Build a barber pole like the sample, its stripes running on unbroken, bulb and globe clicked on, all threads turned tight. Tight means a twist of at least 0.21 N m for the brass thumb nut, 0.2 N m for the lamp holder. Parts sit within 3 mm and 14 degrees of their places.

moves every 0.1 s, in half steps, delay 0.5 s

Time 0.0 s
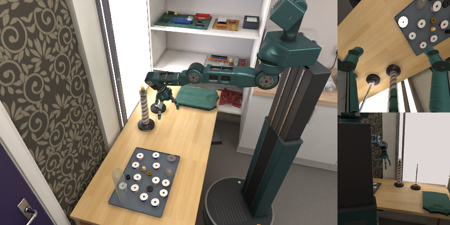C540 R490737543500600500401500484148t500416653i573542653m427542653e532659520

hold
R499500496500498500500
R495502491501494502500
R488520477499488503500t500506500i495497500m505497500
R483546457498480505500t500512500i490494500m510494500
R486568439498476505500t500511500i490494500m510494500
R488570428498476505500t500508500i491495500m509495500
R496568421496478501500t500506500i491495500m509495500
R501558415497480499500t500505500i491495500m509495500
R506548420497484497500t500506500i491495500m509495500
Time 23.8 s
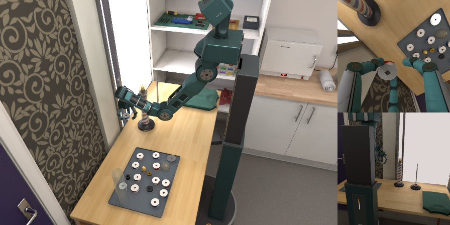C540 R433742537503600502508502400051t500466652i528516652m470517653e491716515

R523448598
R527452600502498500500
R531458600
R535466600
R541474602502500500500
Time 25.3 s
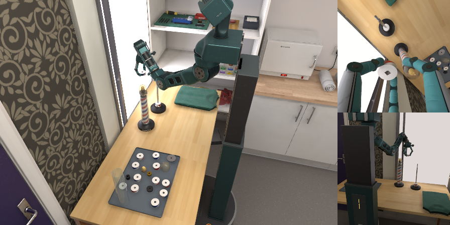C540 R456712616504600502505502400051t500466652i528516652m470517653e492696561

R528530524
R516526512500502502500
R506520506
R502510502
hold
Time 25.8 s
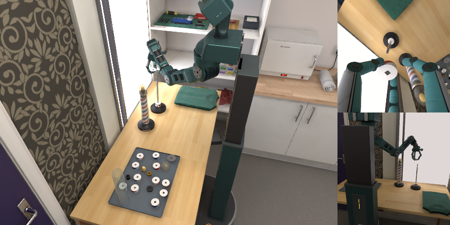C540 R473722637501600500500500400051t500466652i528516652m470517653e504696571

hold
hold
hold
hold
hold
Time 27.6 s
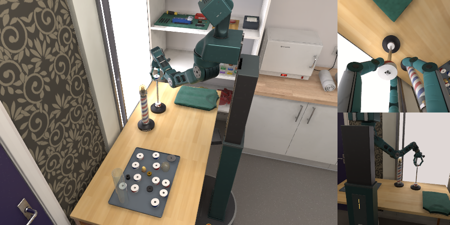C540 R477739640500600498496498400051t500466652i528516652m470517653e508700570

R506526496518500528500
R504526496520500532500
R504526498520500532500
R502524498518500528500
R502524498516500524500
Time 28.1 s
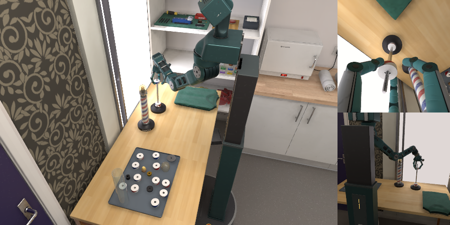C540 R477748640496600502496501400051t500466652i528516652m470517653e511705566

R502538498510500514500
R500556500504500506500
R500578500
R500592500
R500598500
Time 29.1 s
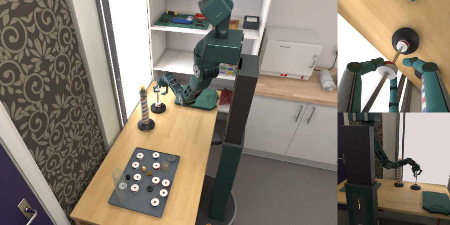C540 R477771640463590522492521402051t500466652i528516652m470517653e525722550

R500528498t500501500
R500514498m501499499
R500504500m501500500
Rt500499500m499500500
Ri501501500m499501500
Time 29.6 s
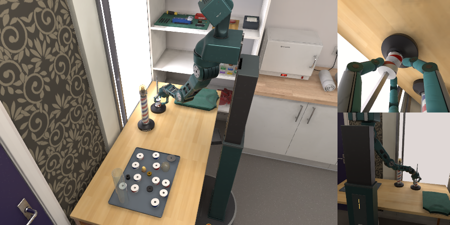C540 R477794640463590522492521402051t500466652i528516652m470517653e522718556

R500500500t500498500i502501500m498501500
Rt500497500i503502500m497502500
Rt500496500i505503500m495503500
Ri505503500m496502500
hold
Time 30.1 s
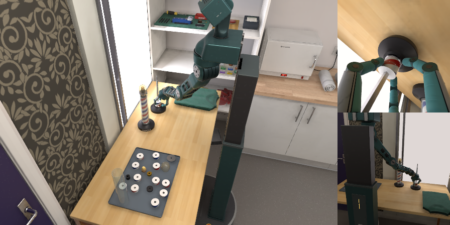C540 R477798640463590522492521403051t500465652i528516652m470517653e521715559

R502500498m500500499
R512506492498502498500
R524510482496504496500
R536512464496506490500
R544510444494508486500
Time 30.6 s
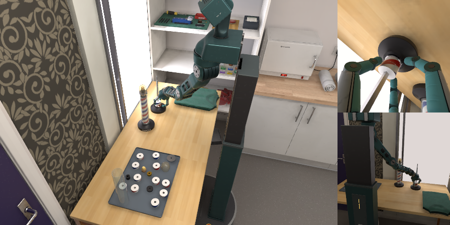C540 R477799640463590522492521403062t500461652i533519652m465520653e521715560

R535504418494504482500
R519496402494498480500
R499494392492494480500
R481494392492490480500
R467498394494486482500
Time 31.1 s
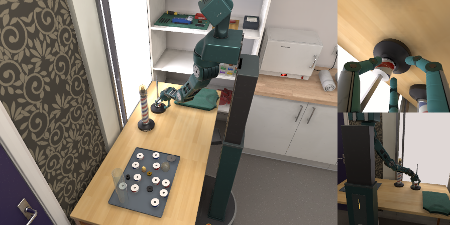C540 R482800637467592521490519402063t500460652i534520652m465520652e523720554

R461500396494482484500
R459500394494480486500
R459500394496480486500
R461502394498480486500
R463502394498478486500
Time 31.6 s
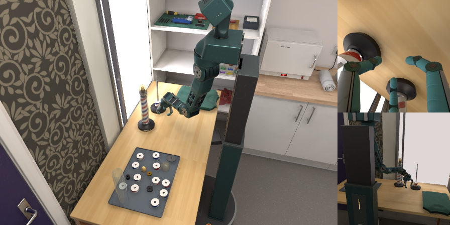C540 R486800611484597515495515401063t500460652i535520652m465520652e530730531

R465502392498478488500
R465502390500476490500
R469500390502476490500
R473498390502476490500
R475498388502474492500
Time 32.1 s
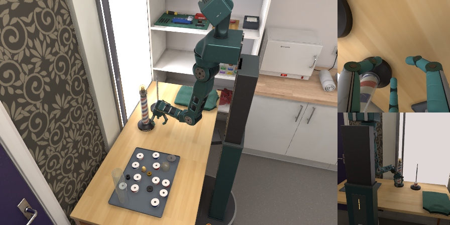C540 R475800582496599511514511402063t500460652i535520652m465520652e532733519

R477498388502474494500
R479496388502476498500
R479494388500478498500
R477492388498478500500
R475490390496480502500
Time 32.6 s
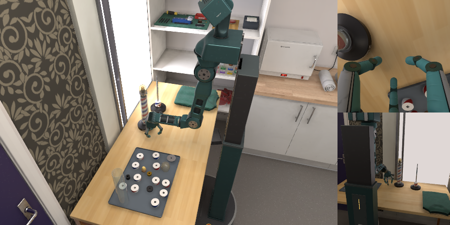C540 R467800553504599513536511407063t500460652i535520652m465520652e534733513

R473490390494482502500
R473492390490482502500
R473494390488482502500
R471496390488484502500
R471498390488484502500
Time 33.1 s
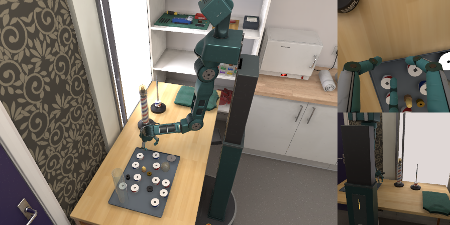C540 R462799523503599516556512418063t500460652i535520652m465520652e534733510

R475502390488484500500
R479508390490482500500
R483512392492482500500
R491518396492482498500
R497522408494484498500
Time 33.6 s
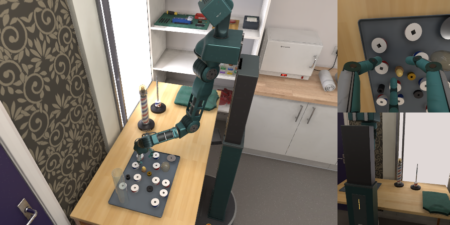C540 R454797494499600510568508427063t500460652i535520652m465520652e526732503

R502520432496488498500
R502518456498492498500
R502516476498494500500
R502516486498496500500
R502510494
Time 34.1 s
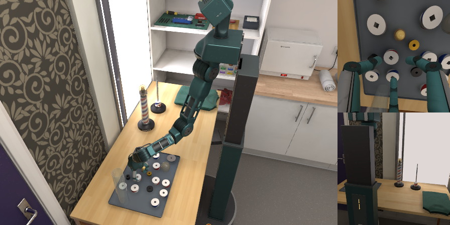C540 R449799465499600502579502439063t500460652i535520652m465520652e516727491

hold
hold
hold
hold
hold
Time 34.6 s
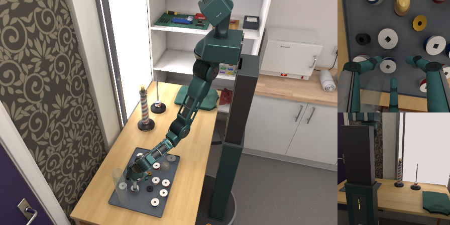C540 R450804453500600500583500445063t500460652i535520652m465520652e511723483

hold
R498506500
R496514500
R496522500
R498528500
R500524500
R500514498t500503500i498499500m502499500
Rt500505500i496498500m504498500
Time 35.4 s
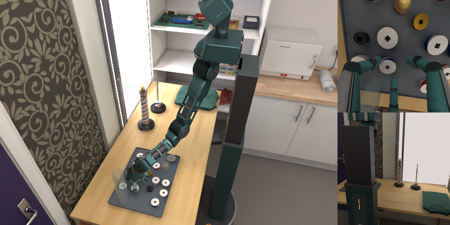C540 R450806453500600500584500445063t500460652i535520652m465520652e511722483

R500502500500498500500t500505500
Rt500501500i500500501m501500500
Rt500508498i491495498m509495498
Rt500516495i481489493m519489493
Rt500520493i476486490m524486490
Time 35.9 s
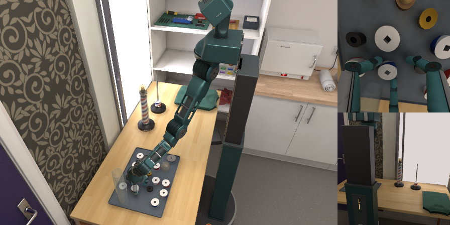C540 R449811453500600500583500445061t500462652i534519652m466520652e507719480

R500498500t500513496i490494496m516490494
R500492500t500507498i505503503m510494497
R500482504t500505498i512507505m507496498
R496460516500504500500t500503499m505497499
R490442534502510498500t500502499i508504502m503498499
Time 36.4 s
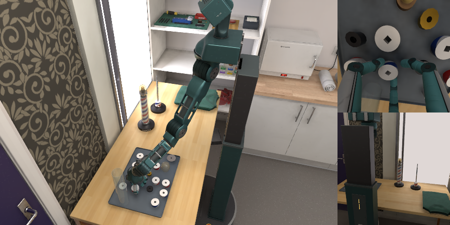C540 R449811453500600500584500446042t500468652i519511648m471517652e507719480

R484432558502514498500t500502500i505503502m502499500
R479432578502518498500t500501500i504503502m501499500
R477432590502522496500i503502501m501499500
R475432590502522496500m501499499
R477432590502520498500t500501500i502501500m500499500
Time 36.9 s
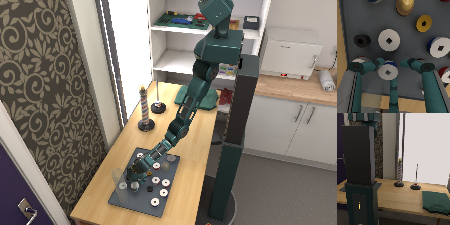C540 R449805455500600500583500444046t500467652i523513650m471517652e510722483

R481432588502520498500
R483430588502520498500t500502499i499500499m503498499
R481428586504518500500i498499499m504497499
R483426586502518500500t500504499i497498499m505497498
R485426586502518500500t500506499i494497499m508495498
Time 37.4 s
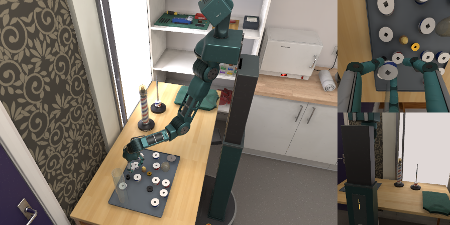C540 R443787476503600501572499430051t500466652i528516652m469518652e512726494

R487426586502516502500t500508498i494496498m509495497
R487426584502516502500t500507498i496498499m508495498
R491426584502516502500t500505499i500500501m505497499
R495426586502516502500t500503499i503502501m504497499
R499428588502516502500i504502501m503498499
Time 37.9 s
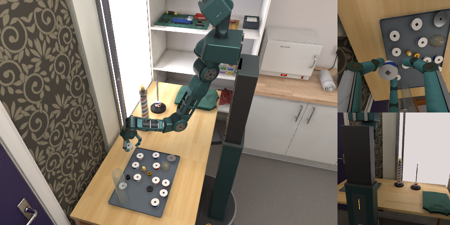C540 R439768499503600501558499419049t500467652i527515651m470517652e509726501

R499428590502516502500t500502500i504502501
R501430590502516502500t500502500m502498500
R505432592502516502500i502501501
R507434594502516502500t500502500m502499500
R509438594502516500500i501501500
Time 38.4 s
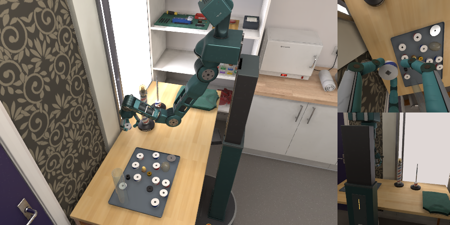C540 R437748522501600502546501411047t500467652i524514651m470517652e502723508

R511440596502516500500t500501499
R515444598500518500500m502499499
R517450600500518502500
R519456602502518500500
R521462604502518500500t500502500m503498499
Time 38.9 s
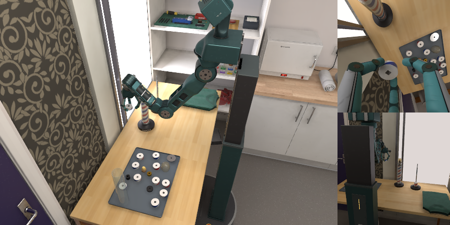C540 R438730547499600503532503405050t500467653i527516652m469518653e493717519

R525468606502518500500t500504500i497499500m505497499
R529476608500520500500t500505499i497498499
R533484606500520500500t500504499
R537494606500520500500t500503499i501500500m503498499
R543502604502520498500t500502499
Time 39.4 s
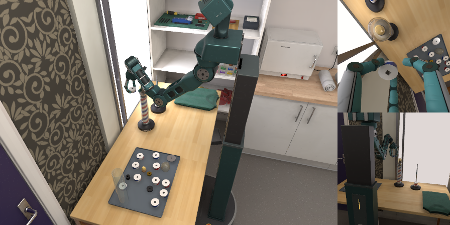C540 R442716573500600503516503401051t500466652i528516652m470518652e487708534

R547510602502520500500i502501501
R551518598500520500500t500502500m502499500
R557526594500522500500t500502500
R559530592500522502500i501501500
R561536584500520502500
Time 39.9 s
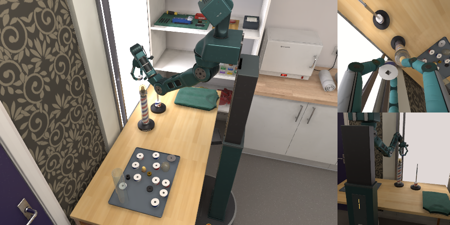C540 R451712602501600502498502400049t500467652i526515651m470517652e488700551

R562540574500518502500
R550536554500514502500m502499499
R536530536500510502500
R522524520500506502500
R514520512500504500500t500501499
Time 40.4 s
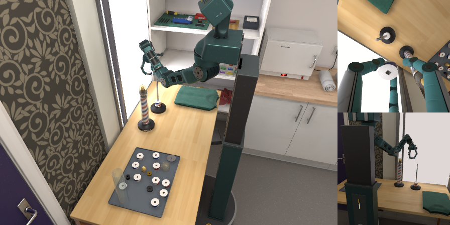C540 R465718628501600501479501402051t500467653i528516652m469518653e496695565

Rt500501500
hold
hold
hold
hold
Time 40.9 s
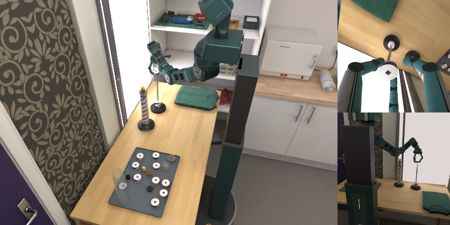C540 R476727639499600500469500405051t500467653i528516652m469518652e504695571

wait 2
R498508502502498500500
R498514502
R498520500500498498500
R498524500
R500536500500500500500
R500546500
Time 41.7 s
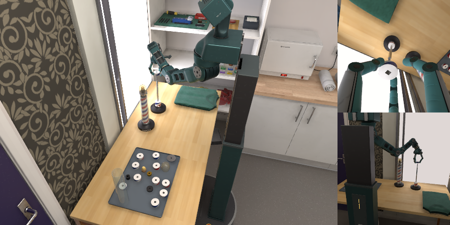C540 R476728639500600500468500405051t500466653i528516652m469518652e504695571

R500548500
R500548500
R500544500
R500538500502500502500
R502528498508500506500
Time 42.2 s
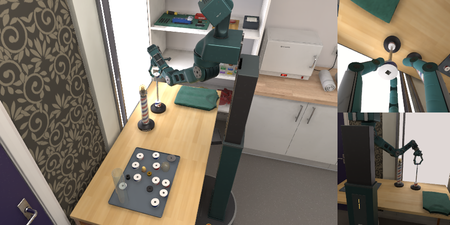C540 R476734640501600501470501405051t500466653i528516652m469518652e505697570

R502522498516500514500
R504520496524500520500
R504524494528502524500
R504528496528502524500
R502528498528500524500
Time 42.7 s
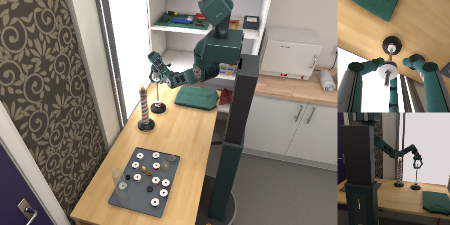C540 R476746640500600501470501405051t500466653i528516652m469518652e506700568

R502524496524500520500
R502524496518500516500
R500544498510500510500
R500568500
R500586500
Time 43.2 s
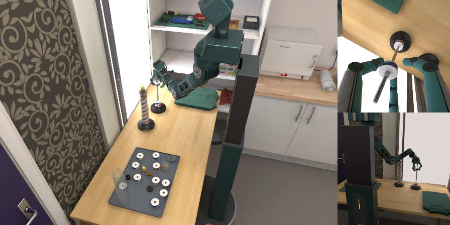C540 R476752640483596521467515407051t500466653i528516652m470518652e515715557

R500594500t500502499
R500598500
R500596500
R500582500
R500564498
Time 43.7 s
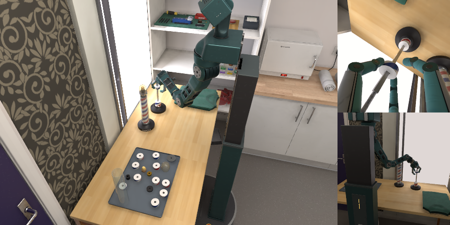C540 R476763640471590534465523409051t500466653i528516652m470518652e521722548

R500542498
R500524498t500501500m501499500
R500510500t500501500m501500500
Rt500499500m499500500
Ri501501500m499501500
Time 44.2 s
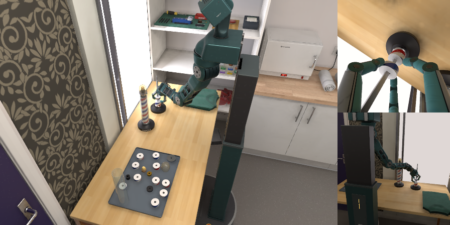C540 R476788640471590534465523409051t500466653i528516652m470518652e519720550

Rt500498500i502501500m498501500
Rt500497500i503502500m497502500
Rt500495500i505503500m496502500
Rm498501500
hold
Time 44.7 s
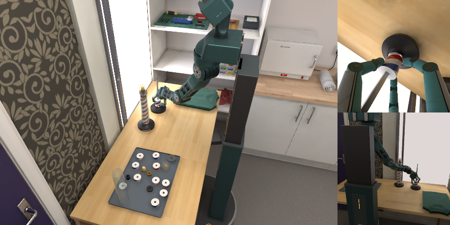C540 R476794640471590534465523409052t500465653i528516652m469518652e518718553

hold
R506498494500500498500
R514498484498498496500
R528506456498496490500
R540514432498494484500i501500501
R535520408498490480500
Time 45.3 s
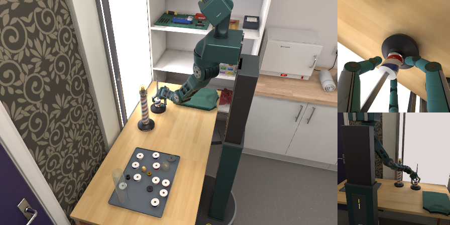C540 R476794640471590534465523409063t500460653i534520652m465520652e518718553

R519520396498486480500
R503520390498482482500
R493518390498480484500
R487514390498478486500
R485510390498476488500
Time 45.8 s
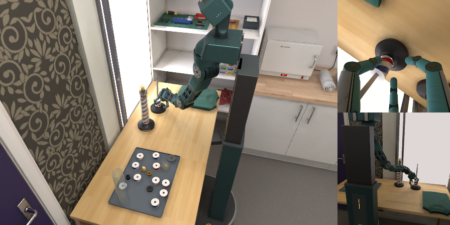C540 R482796631477592532469524408063t500460653i534520652m465520652e523725544

R485508390498474490500
R487504390496474490500
R489502390496474490500
R491502390496472490500
R493500388494470492500
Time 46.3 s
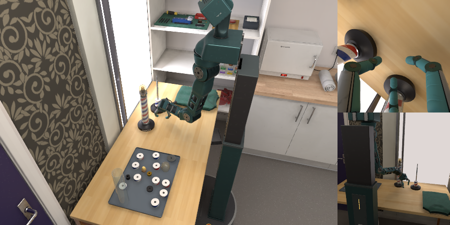C540 R483800603487595528489527404064t500460653i535520653m465520652e532732523

R493498388494470492500
R495498390492470492500
R495500388492468492500
R497500388490468492500
R497500388490468492500
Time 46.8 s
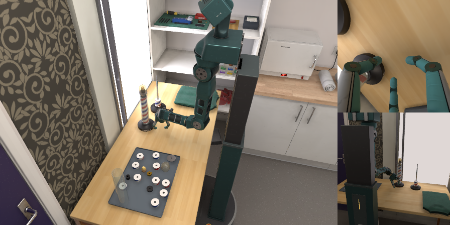C540 R480801573490597524515525404064t500460653i535520653m465520652e544734511

R497502388488468492500
R499504388488468492500
R501504388488468492500
R501504388488468492500
R499506390488470494500
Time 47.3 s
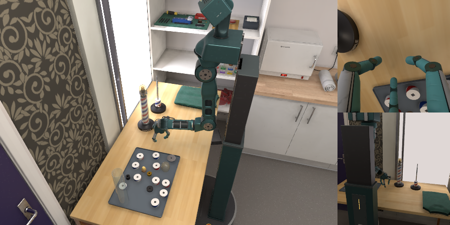C540 R479800543492598517543518412064t500460653i535520653m465520652e555733510

R499508400490472494500
R501510422492478494500
R498510446492486496500
R500514466494492498500
R498514478
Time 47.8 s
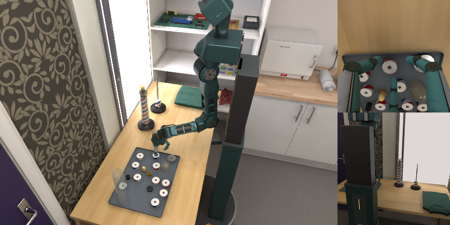C540 R479801513496600507568507427064t500460653i535520653m465520652e556733515

R498508490498498500500
hold
hold
hold
hold
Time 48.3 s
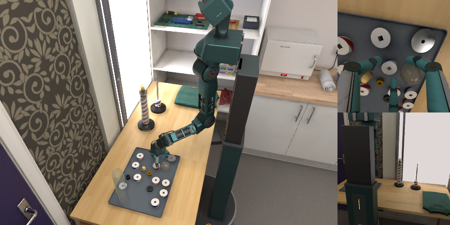C540 R480804495500600501580501440064t500460653i535520653m465520652e551733515

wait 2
R502510498
R504518496500498498500
R502524496
R500526498500500500500
R500522500
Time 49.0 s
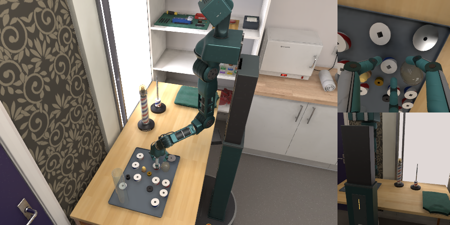C540 R480805494500600500580500441064t500460653i535520653m465520652e550733515

R498514500t500503500i497498500m502499500
R500506500t500506500i495497500m504498500
R500502500m504498500
R500500500500498500500t500504499i494497498m505497499
Rt500512496i485491494m515492495
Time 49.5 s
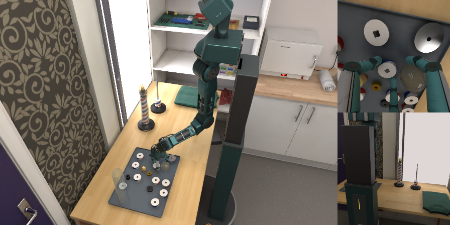C540 R480810493501600500581500441064t500460653i535520653m465520652e549733514

Rt500501500i501500500m501499500
Ri505503502
R500498500t500499501m500500501
R500484500
R498466504500502500500
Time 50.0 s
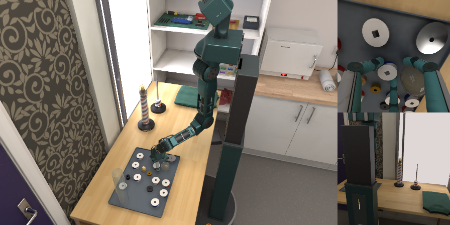C540 R480811493500600500581500442051t500466652i528516652m470517652e549734514

R488442518502506500500t500501499
R476424536504512500500
R466416550504518500500
R460416560504520498500
R456416564504520498500t500501500m502499499
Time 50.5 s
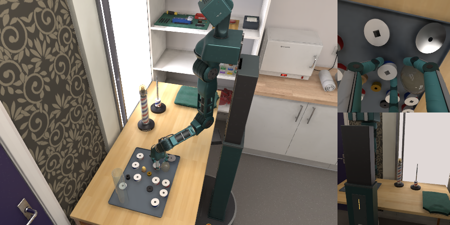C540 R480809493500600500581500442053t500465653i530517653m469518653e549734514

R454418562504520500500
R452418562504520502500
R452418562504518502500
R454416562504518502500t500502500
R458416562502516502500
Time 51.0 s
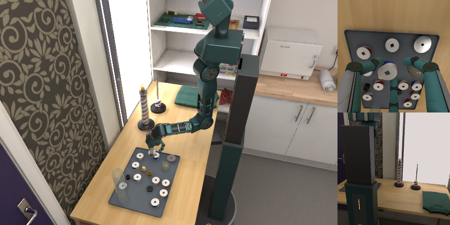C540 R472789505501600502572501431053t500465652i530517653m470518653e548734513

R460416564502516502500
R462416564502516502500m502499500
R466416566500516502500t500502499
R470416568500516502500
R472416572500514502500
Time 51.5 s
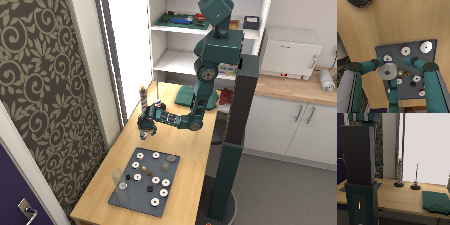C540 R460766521500600504559504420053t500465653i530517653m470517652e533733510

R476416574500514502500
R481418576500514502500
R485422580498514502500m503498499
R489428586498514502500t500501500
R493434590498514500500
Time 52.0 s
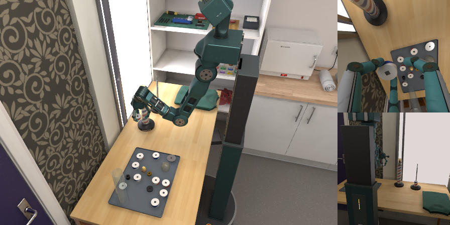C540 R450744539499600504547504412053t500466652i530517653m470518653e513728514

R499442596500512500500
R505450600500512500500
R511460604500512498500
R517468608500510498500
R523480608500510498500
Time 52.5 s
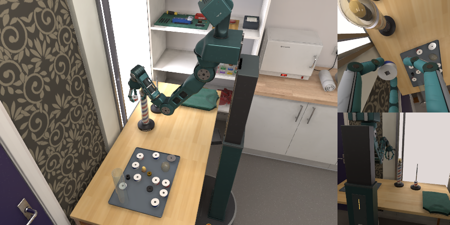C540 R446723560497600503535504406052t500466652i530517653m470517653e496718527

R529490608502510498500
R535500606502510498500
R539506604500510498500
R545514600500508500500
R551520598502508500500
